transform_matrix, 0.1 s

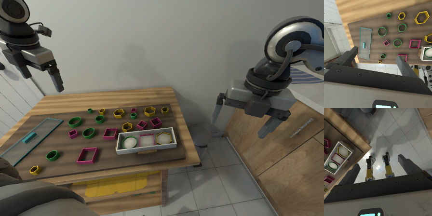R 398 -69 1039, 0 0 -100, 0 -100 0, 110. L 291 549 1095, -2 30 -95, 15 -94 -30, 110. Base. Camera 117 34 1292, 69 30 -66, 40 -92 0
right matrix: 1.000 0.000 -0.001 0.398 0.000 -1.000 0.001 -0.069 -0.001 -0.001 -1.000 1.039; gripper: 0.110
left matrix: 0.989 0.148 -0.023 0.291 0.148 -0.943 0.299 0.549 0.023 -0.299 -0.954 1.095; gripper: 0.110
base: 0.000 0.000 0.000

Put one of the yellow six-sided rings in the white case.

right matrix: 1.000 0.000 0.000 0.397 0.000 -1.000 0.000 -0.069 0.000 0.000 -1.000 1.039
left matrix: 0.982 0.181 -0.046 0.252 0.186 -0.935 0.302 0.567 0.012 -0.305 -0.952 1.080
